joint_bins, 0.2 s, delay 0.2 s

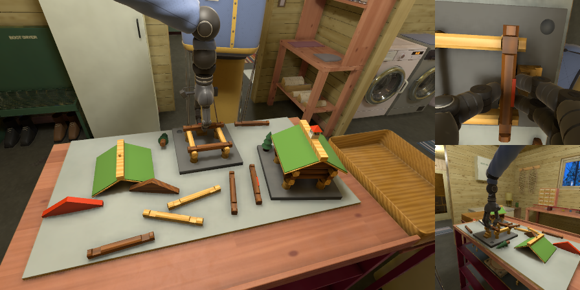R joints 99 26 -115 123 -68 -4 -11, 577 -54 105, -1 0 -100, -96 -26 1, 14, tips 0 -19 177, 15 18 178, -15 18 178. Torso joints 817. Base. Camera 1296 -7 617, -76 1 -65, -2 100 5

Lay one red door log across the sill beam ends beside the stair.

128 128 128 128 128 128 128 0 128 128 128 128 128 128 128 128 128 128 128 128 128
